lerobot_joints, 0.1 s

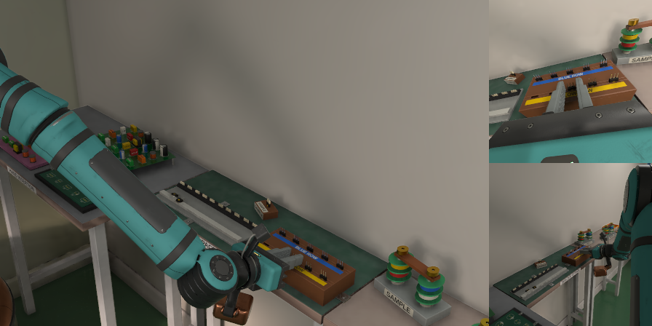R joints 15 31 99 95 59 52, 976 -47 52, 65 71 -27, 74 -67 0, 22. Base. Camera 959 -1019 764, -7 88 -46, 100 8 1
{"j1.pos": 15.0, "j2.pos": 31.3, "j3.pos": 98.9, "j4.pos": 95.3, "j5.pos": 59.4, "j6.pos": 51.8, "grip.pos": 20, "forward.pos": 0.0, "left.pos": 0.0, "turn_left.pos": 0.0}

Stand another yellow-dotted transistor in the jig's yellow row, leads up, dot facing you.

{"j1.pos": 15.6, "j2.pos": 30.3, "j3.pos": 99.3, "j4.pos": 93.9, "j5.pos": 59.4, "j6.pos": 53.0, "grip.pos": 20, "forward.pos": 0.0, "left.pos": 0.0, "turn_left.pos": 0.0}
